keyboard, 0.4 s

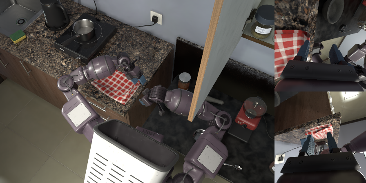R -19 1342 794, -39 85 36, -67 0 -74, 40. L -53 1404 955, 48 82 -31, 70 -57 -44, 60. Camera 2383, -4 85 53, 100 5 0

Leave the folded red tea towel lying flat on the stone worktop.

L> a37 r2 s4
